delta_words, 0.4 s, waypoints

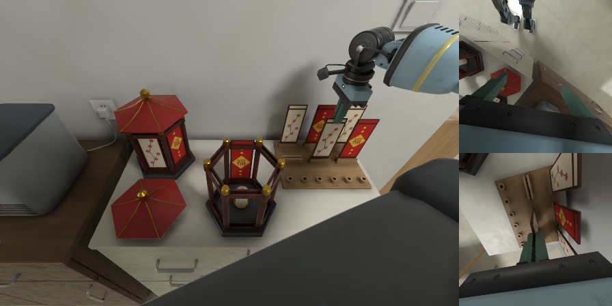R 332 371 510, 0 100 -1, 0 1 100, 4. L -300 207 50, 0 100 0, -92 0 -39, 110. Base. Head -23 46. Camera 579, 0 72 70, 100 0 0

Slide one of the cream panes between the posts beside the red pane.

R left 20 up 122 near 26 ccw 12 close 4 L right 0 B500500500 E501500
